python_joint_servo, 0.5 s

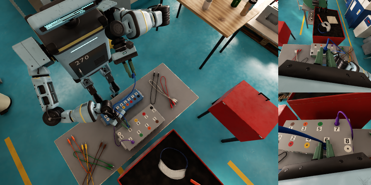R joints 62 27 -71 99 20 -66 56, 562 -68 148, 71 19 -68, 27 -96 2, 11. L joints 121 32 -75 120 -109 93 -105, 441 77 524, 75 -15 -64, -19 -98 0, 11. Torso joints 513. Base. Camera 734 -132 1149, -29 26 -92, 63 77 2
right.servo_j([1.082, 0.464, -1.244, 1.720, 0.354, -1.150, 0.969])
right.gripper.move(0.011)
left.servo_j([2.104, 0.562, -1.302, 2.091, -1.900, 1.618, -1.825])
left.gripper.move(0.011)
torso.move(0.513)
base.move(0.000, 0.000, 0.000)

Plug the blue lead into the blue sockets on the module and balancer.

right.servo_j([1.086, 0.459, -1.245, 1.713, 0.371, -1.158, 0.961])
right.gripper.move(0.000)
left.servo_j([2.150, 0.515, -1.306, 2.094, -2.000, 1.631, -1.763])
left.gripper.move(0.000)
